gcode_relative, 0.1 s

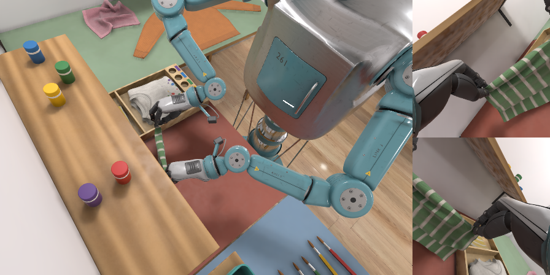R 487 -179 158, 42 -20 -88, 80 -37 47, 0, tips 15 38 125, 22 51 126, 4 51 125. L 577 15 157, 43 -19 -88, -80 37 -47, 0, tips 16 -39 125, 23 -51 126, 5 -49 124. Base. Camera 715 248 866, -39 -35 -85, -79 61 11

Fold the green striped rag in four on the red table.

T2 G91 G1 X0.0 Y0.0 Z0.0 A0.0 B0.0 C0.0 S0.1
